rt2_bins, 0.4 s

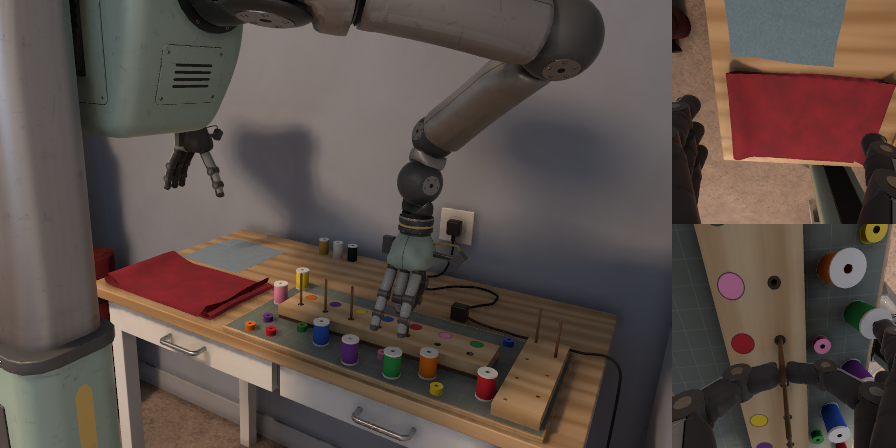R 399 -284 84, -6 -1 -100, -100 -2 6, 2, tips 0 -12 128, 23 77 145, 0 8 131, -23 85 143. L 480 319 213, 0 0 -100, 0 -100 0, 126, tips 0 76 145, 23 -74 147, 0 -74 147, -23 -74 147. Base. Camera -423 -632 501, 82 50 -28, 53 -85 3

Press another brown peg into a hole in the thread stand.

0 131 119 143 128 128 128 208 128 119 129 128 141 121 128 137 128 128 136 122 128 128 128 128 128 128 0 128 128 128 128 128 128 128 128 128 128 128 128 128 128 128
